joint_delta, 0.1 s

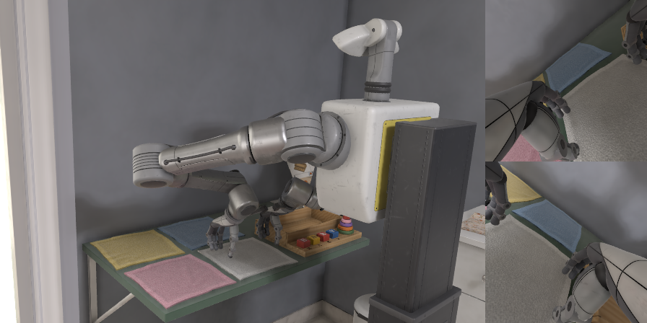R joints 75 37 -122 125 15 -80 136, 489 -78 51, 1 0 -100, 100 -6 1, 59, tips 12 13 134, 25 88 136, 7 88 135, -11 89 131. L joints 62 47 -87 119 -156 75 -84, 500 115 51, 2 0 -100, -100 5 -2, 55, tips 13 -16 134, 25 -87 136, 6 -87 135, -11 -87 131. Torso joints 786. Base. Camera -603 1005 669, 74 -64 -22, -65 -76 4

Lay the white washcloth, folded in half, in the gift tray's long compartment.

R479492497475484507500494t500507499i499494500m500497499r500498500 L484490492484474488504501t500500500i500500500m500500500r500500500 B500500500
